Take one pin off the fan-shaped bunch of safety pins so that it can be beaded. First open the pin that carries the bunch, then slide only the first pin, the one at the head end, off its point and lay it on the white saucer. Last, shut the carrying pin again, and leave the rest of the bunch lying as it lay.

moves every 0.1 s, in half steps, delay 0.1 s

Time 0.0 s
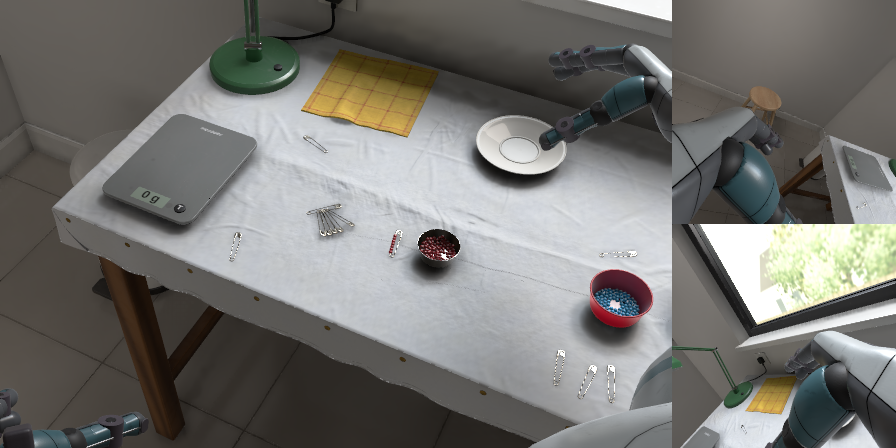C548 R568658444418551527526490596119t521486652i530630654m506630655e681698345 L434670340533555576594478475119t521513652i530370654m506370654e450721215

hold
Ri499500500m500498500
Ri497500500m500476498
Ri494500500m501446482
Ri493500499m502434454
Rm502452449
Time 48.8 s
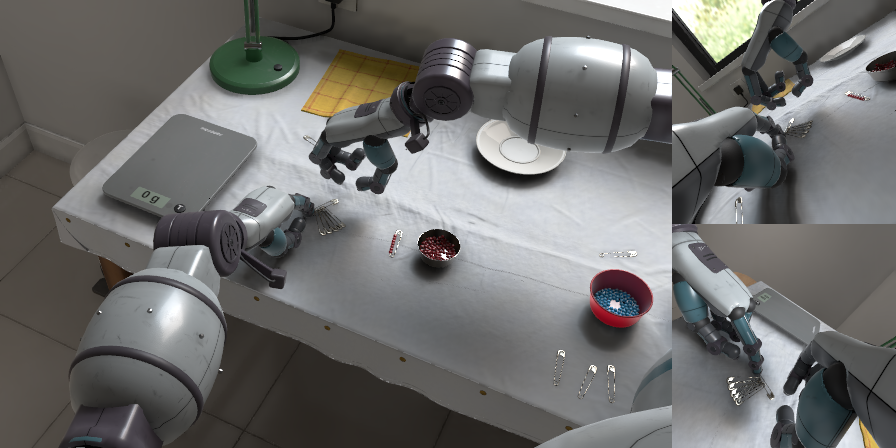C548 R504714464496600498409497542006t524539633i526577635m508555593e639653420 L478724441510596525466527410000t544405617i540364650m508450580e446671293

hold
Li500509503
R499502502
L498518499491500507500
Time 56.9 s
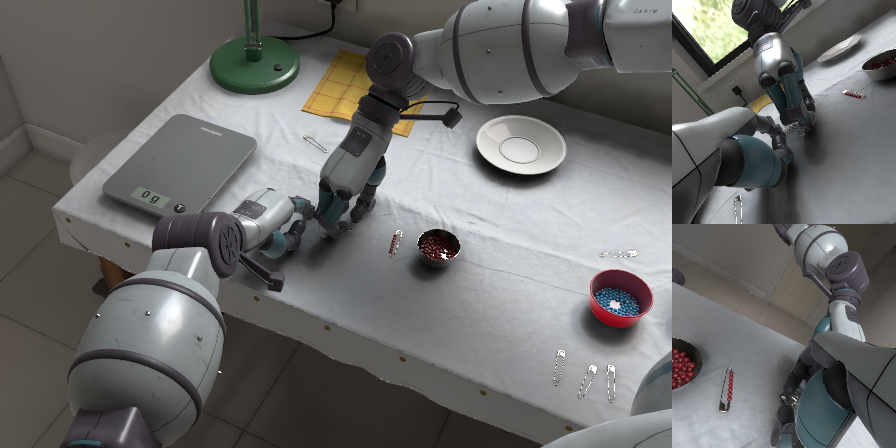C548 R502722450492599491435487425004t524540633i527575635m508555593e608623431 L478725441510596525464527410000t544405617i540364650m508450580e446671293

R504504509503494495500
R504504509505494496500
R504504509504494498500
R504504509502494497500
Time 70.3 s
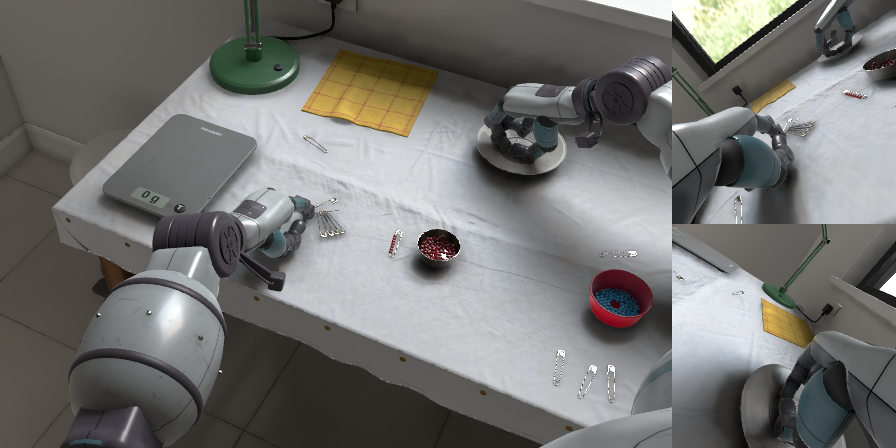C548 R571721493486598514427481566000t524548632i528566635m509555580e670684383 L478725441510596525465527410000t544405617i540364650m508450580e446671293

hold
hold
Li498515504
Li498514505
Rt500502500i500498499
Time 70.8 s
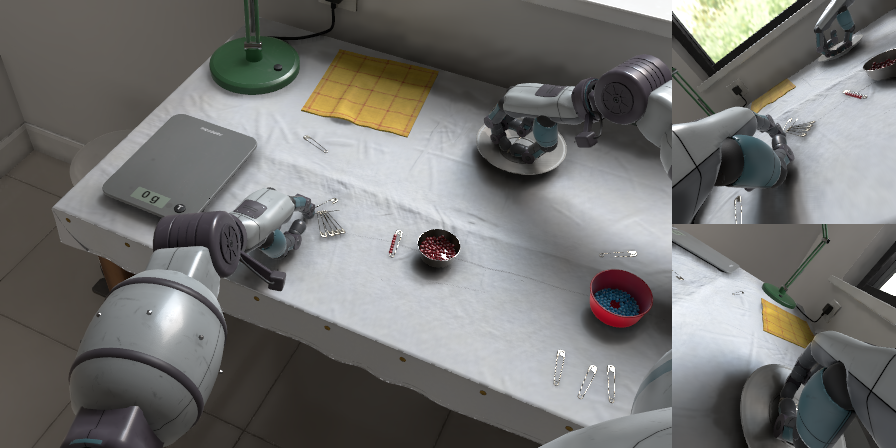C548 R571721493486598514427481566000t524548632i528566635m509555580e670684383 L478725441510596525465527410000t544405617i540364649m508450580e446671293

Rt501500500i500499500
Rt500499500i500501500
R501504503499500502500
Rt500499500i500502500
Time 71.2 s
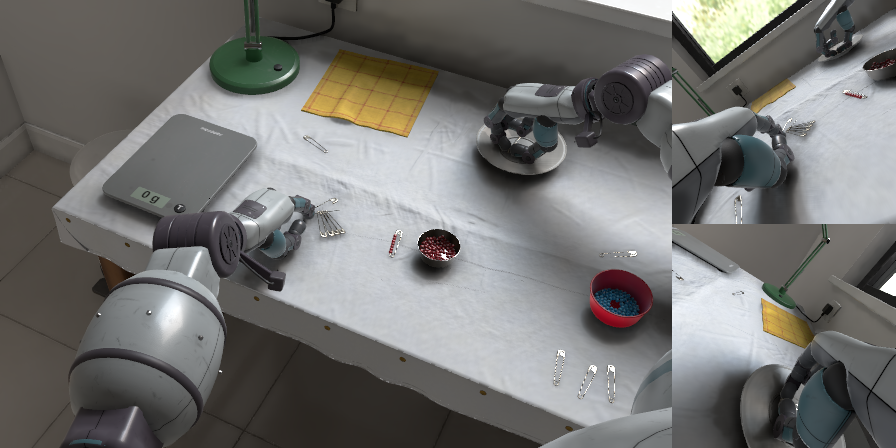C548 R571721493486598513427480566000t524548633i528567636m509555580e670684383 L478725441510596525465527410000t544405617i540364649m508450580e446671293

R499504502500500500500t500498500
Rt500494500i499506500m500500501 Li498515505
Rt500489501i499509499m500499506
Rt500488502i499508500m500500507
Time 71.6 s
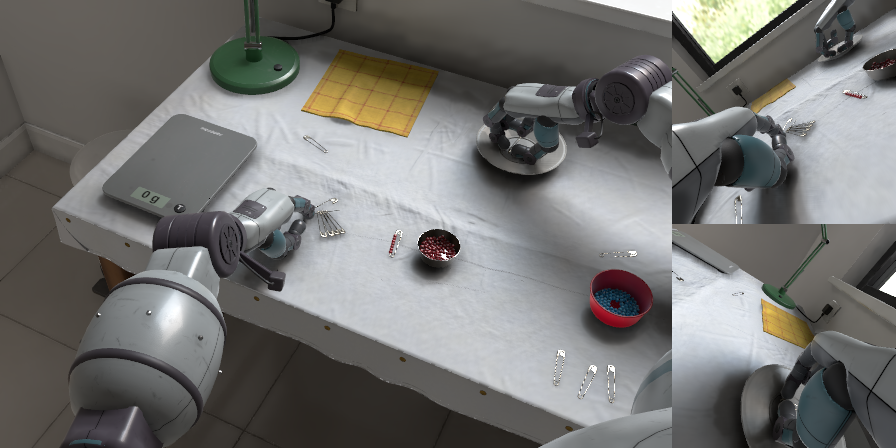C548 R571721492486598514427480566000t524544632i527571635m509555580e670684383 L478725441510596525465527410000t544405617i540364650m508450580e446671293

Rt500490501m500500508
R501506503t501492501m500500507
Rm500500506 Li498515504
Rt500496500
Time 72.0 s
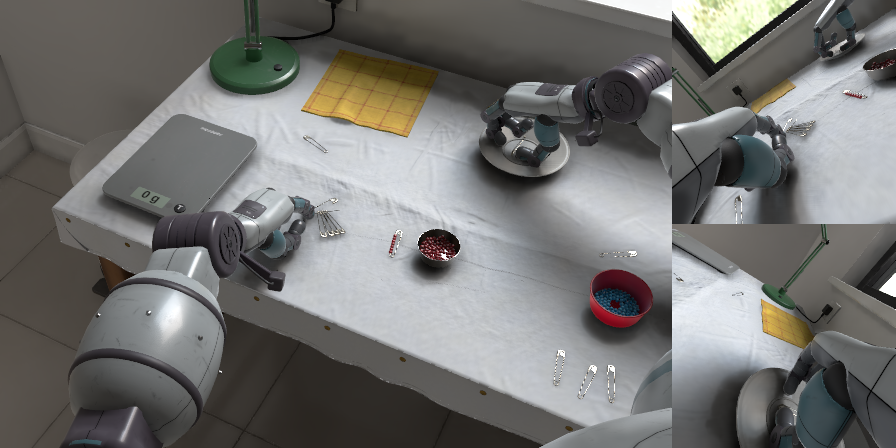C548 R570721493486598513427480566010t524535633i526577635m509554590e670684383 L478725441510596525465527410000t544405617i540364650m508450580e446671293

hold
Rt500498500
R501506503t500499500
hold
Rt500500501
Rt500501501 Li498514504
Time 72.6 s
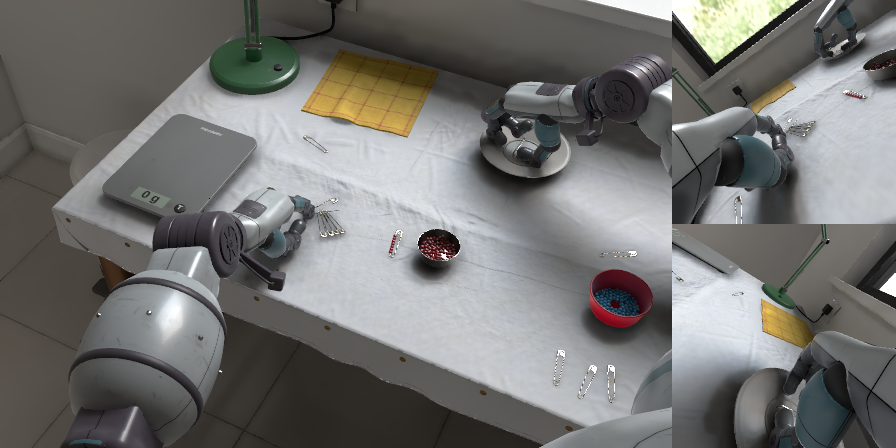C548 R571721493486598513427481566011t524534632i526577635m509555593e670684383 L478725441510596525465527410000t544405617i540364650m508450580e446671293

hold
Rt500501501
R491488499t499494502i499506500
R480454495502500501500t499490504i499508500
R457440486502502504500t500494501
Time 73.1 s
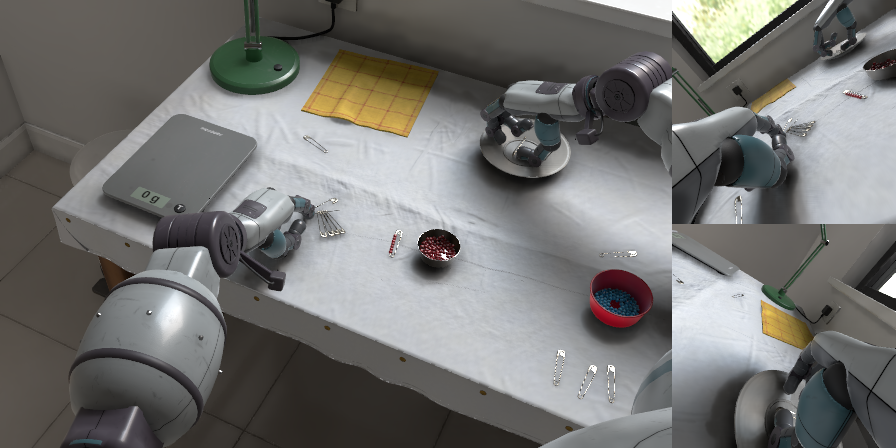C548 R570719492486598513427480566015t524532634i526581635m509555593e670684383 L478725441510596525465527410000t544405617i540364650m508450580e446671293

R430456472504504505500t500500499
R412478464506504506500t500503498
R406484463505504508500 Li499514504
R407486461505504508500
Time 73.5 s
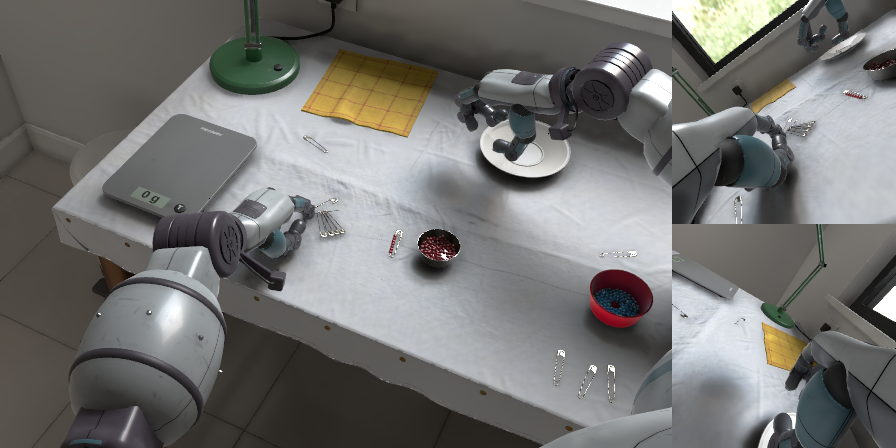C548 R555709485482597518430475567020t524530634i525585635m509555593e668683385 L478725441510596525465527410000t544405617i540364650m508450580e446671293

R407486461507504509500
R404492462502502504500
R403502463496502500500
R404514466490504494500e458464563
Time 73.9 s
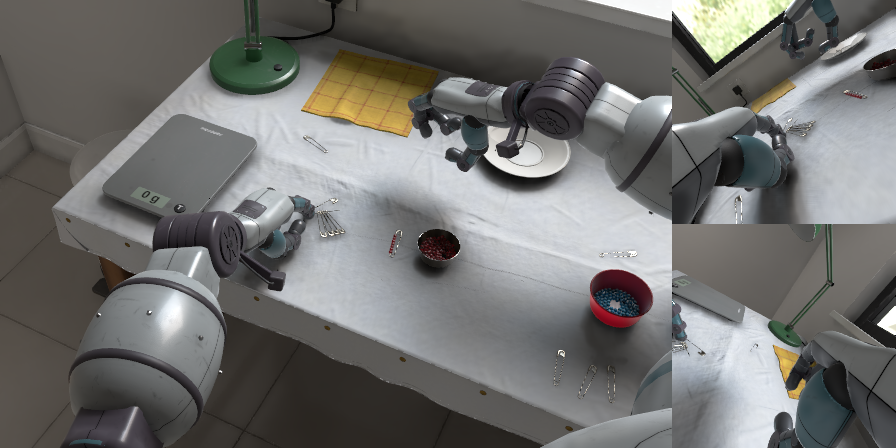C548 R535706477480596520433471568019t524531634i525585635m509555593e662685391 L478725441510596525465527410000t544405617i540364650m508450580e446671293

R405522464486504492500e450448573
R404526466483504490500
R404528466483504490500
R409526469484502488500
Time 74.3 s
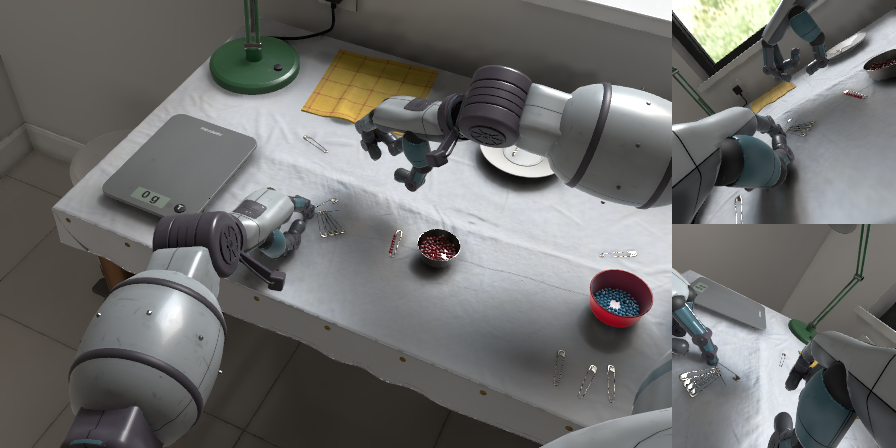C548 R516711468487599511434483573019t524531634i525585635m509555593e651675406 L478725441510596525465527410000t544405617i540364650m508450580e446671293

R417524472485502491500 Li498513504
R428520476486502492500
R457514486
R483506497
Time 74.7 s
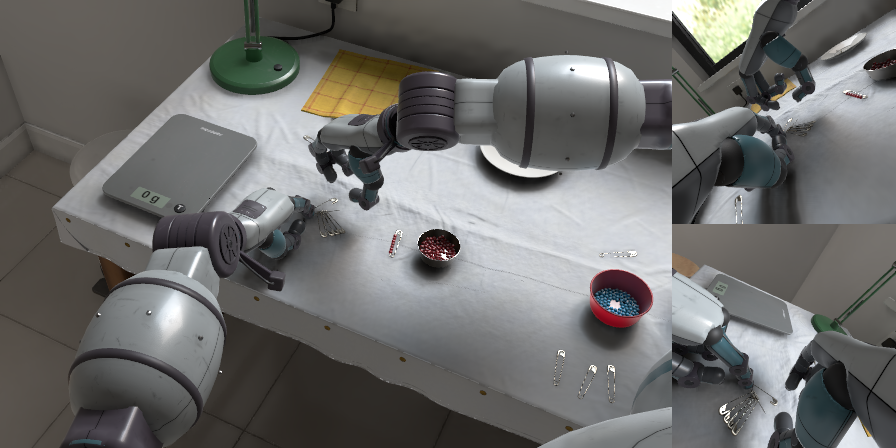C548 R500715461495600501434496575019t524531634i525585635m509555593e636651422 L478725441510596525465527410000t544405617i540364650m508450580e446671293

hold
R501502503499500502500 L501522503i497514504
R499504502
R496506502498500499500
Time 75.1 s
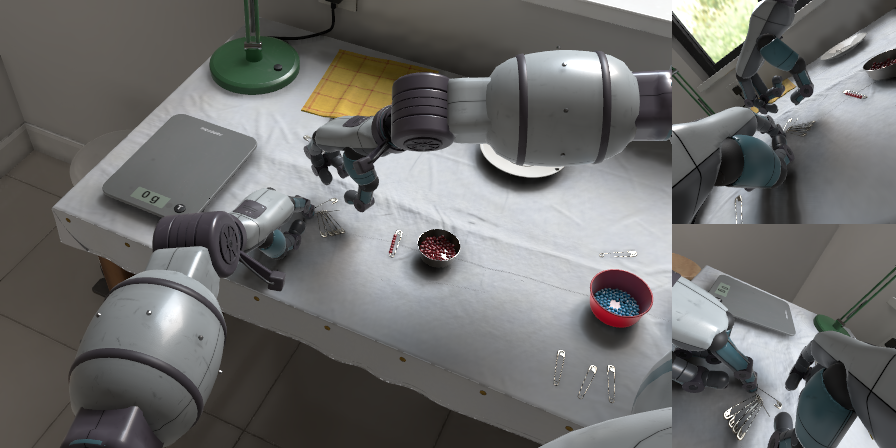C548 R499715461494600501434496575019t524531634i525585635m509555593e633647423 L478725441510596525465527410000t544405617i540364650m508450580e446671293

R492512502497498498500
R487518499495494497500
R485522498496492495500
R484522500496494495500
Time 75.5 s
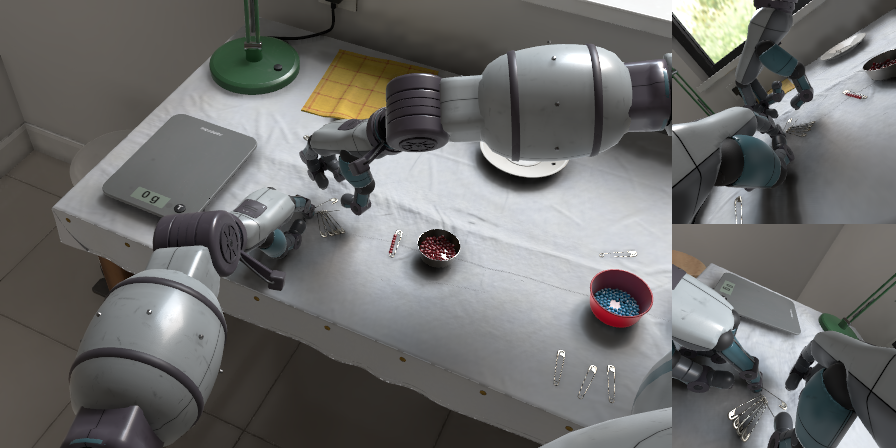C548 R498717460496600498432498573019t524531634i525585635m509555593e631642425 L478725441510596525465527410000t544405617i540364650m508450580e446671293

R488524500495496497500 Li498513504
R493524500
hold
Li499513504
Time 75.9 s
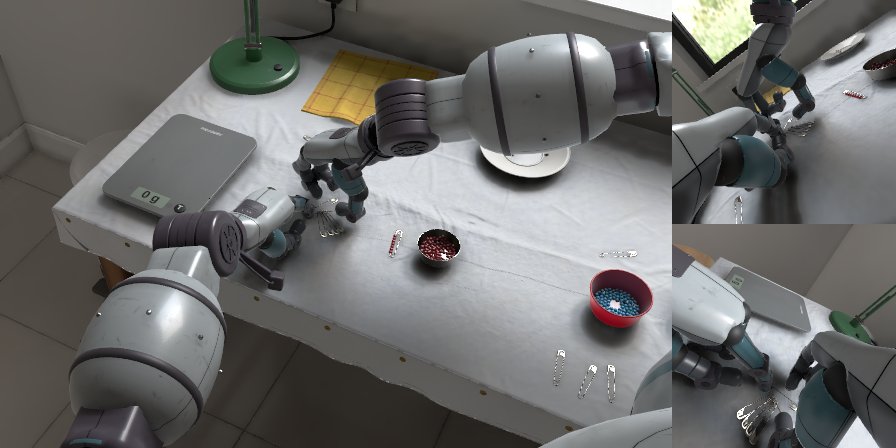C548 R496722459498600496430502572019t524531634i525585635m509555593e625633427 L478725441510596525464527410000t544405617i540364650m508450580e446671293

hold
hold
R499504502
R499506502
hold
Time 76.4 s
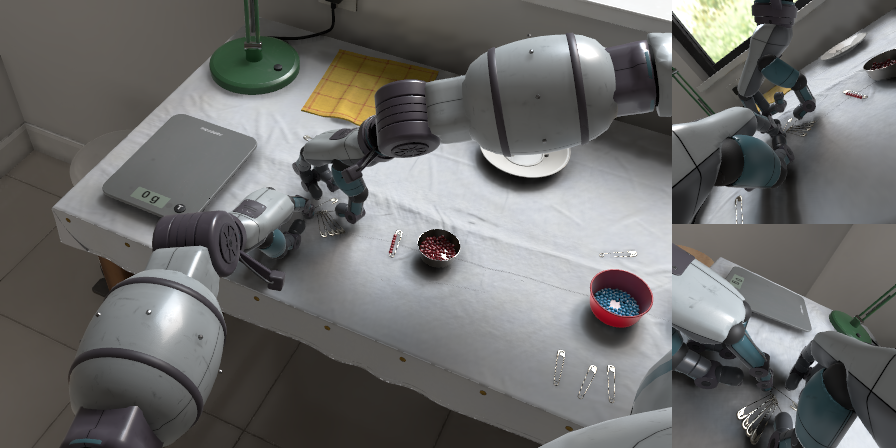C548 R496722459498600496430501572019t524531634i525585635m509555593e625633427 L478725441510596525465527410000t544405617i540364650m508450580e446671293

Li498512504
R498506503
hold
hold
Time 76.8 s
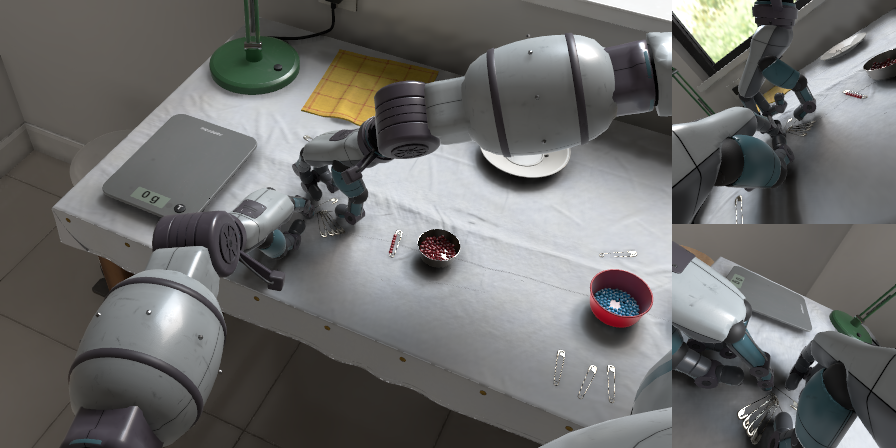C548 R496722459498600496430501572019t524531634i525585635m509555593e624633427 L478725441510596525465527410000t544405617i540364650m508450580e446671293

hold
R501506503
hold
hold
R498504503
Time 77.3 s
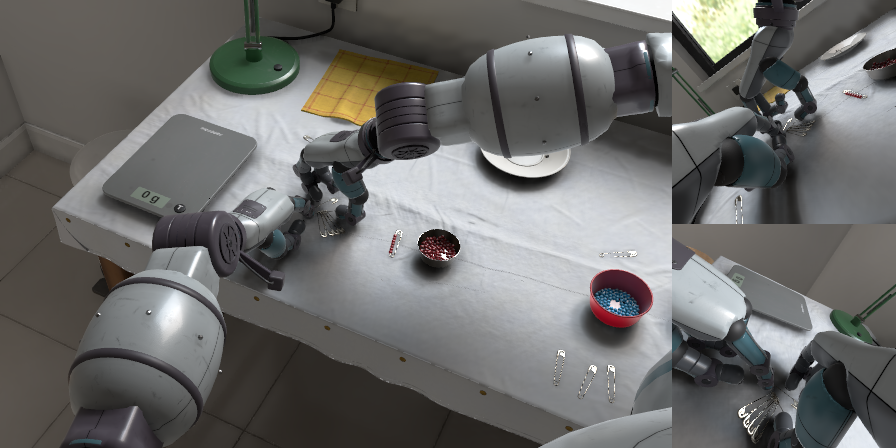C548 R496723459498600496430501572019t524531634i525585635m509555593e625633427 L478725441510596525465527410000t544405617i540364650m508450580e446671293

hold
hold
Li497513504
R499506502
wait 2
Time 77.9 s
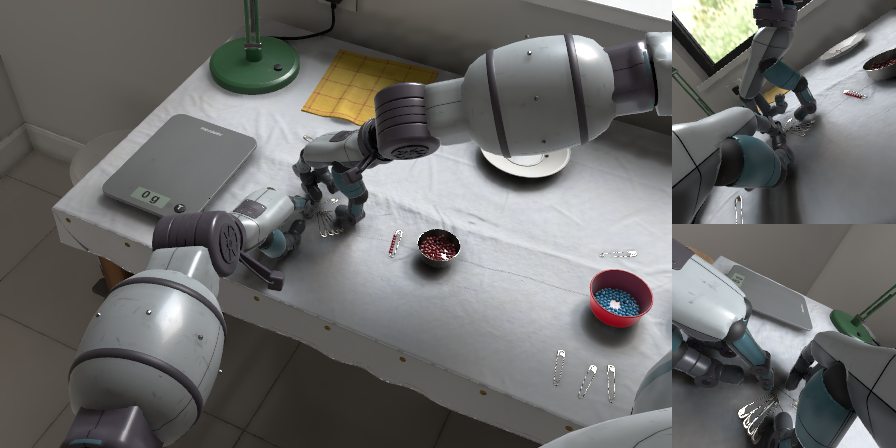C548 R496723459498600496430501572019t524531634i525585635m509555593e624632427 L478725441510596525465527410000t544405617i540364650m508450580e446671293

hold
R500506504
hold
Li498513503
R499506502
hold
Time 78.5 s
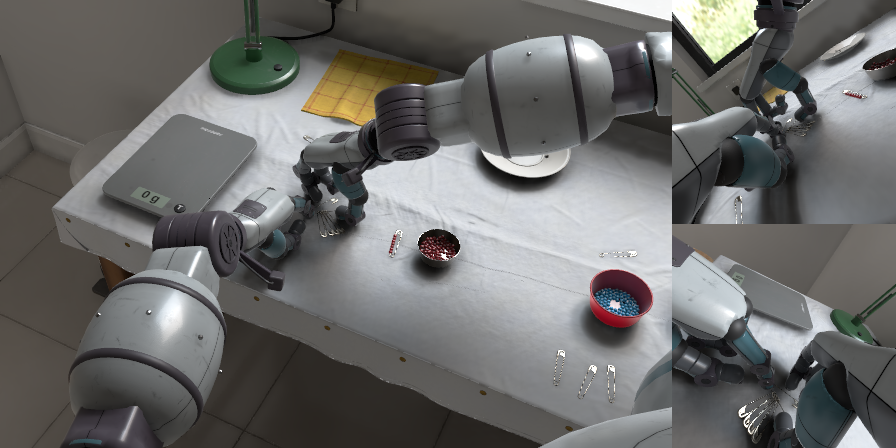C548 R496723459498600496430501572019t524531634i525585635m509555593e624632427 L478725441510596525464527410000t544405617i540364650m508450580e446671293

Li498514504
hold
Li498515504
Li498515505
R498506503t500503500i500497500
R498506503501500498500t501506500i501493500
Rt500509499i501490500 Li499514504
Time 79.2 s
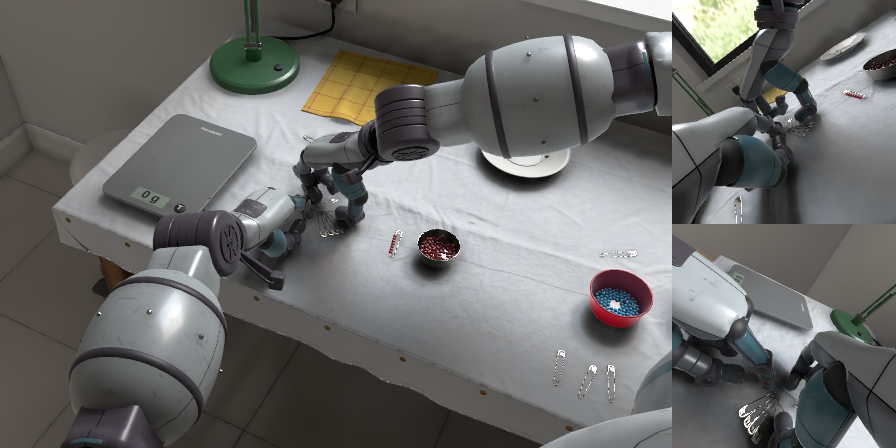C548 R496723460498600496430501572017t524532634i525584635m509555593e624632427 L478725441510596525465527410000t544405617i540364650m508450580e446671293

R498504503t500500499i500499500
R498504503499502497500t500501499i500499499m500500499
R498506503t501502498i501497497m500499496 L500524500i498513504
R495504504498502499500t501507497i501493497
